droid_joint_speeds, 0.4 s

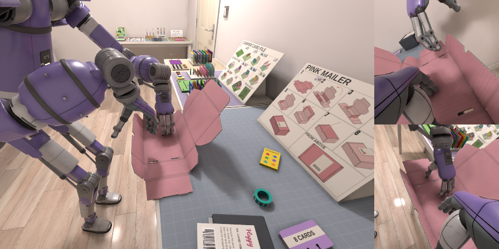R joints 45 45 -24 114 62 -93 -8, 398 -210 883, -30 -18 -94, 61 72 -33, 96, tips 15 -16 121, 21 110 122, 4 112 122, -12 112 119. L joints 58 16 -53 87 54 -64 -21, 460 -52 798, -8 -2 -100, -37 93 1, 77, tips 15 0 124, 21 -93 125, 4 -92 125, -13 -94 121. Torso joints 455. Base. Camera 566 -644 1214, 0 83 -56, 100 2 3

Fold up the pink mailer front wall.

[0.00, -0.06, -0.07, -0.11, -0.07, 0.06, -0.08, 0.01, 0.000, 0.010, 0.003, 0.000, -0.016, 0.006, 0.000, -0.018, 0.004, 0.000, -0.021, 0.004, 0.00, 0.00, 0.00, 0.00, 0.00, 0.00, 0.00, 0.10, 0.000, 0.000, 0.000, 0.000, 0.000, 0.000, 0.000, 0.000, 0.000, 0.000, 0.000, 0.000, 0.000, 0.000, 0.000, 0.000]
